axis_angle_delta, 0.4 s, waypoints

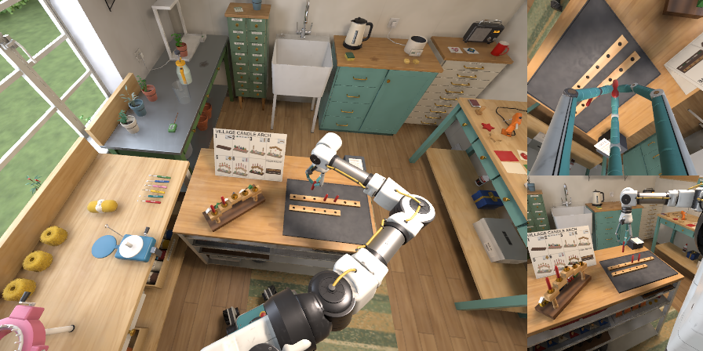R 495 -512 211, 1 0 -100, 97 -25 1, 10, tips 0 -11 200, 10 6 200, -10 6 200. Base. Camera 52 -28 1174, 51 -23 -83, -40 -91 0

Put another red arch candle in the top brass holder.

position: 3.7 14.4 8.4; rotation: 0.29 0.95 0.07 0.3; gripper: 0.0; thumb: 0.0 0.5 -0.2; index: -0.6 -0.4 -0.2; middle: 0.6 -0.4 -0.2
base: 0.0 0.0 0.0
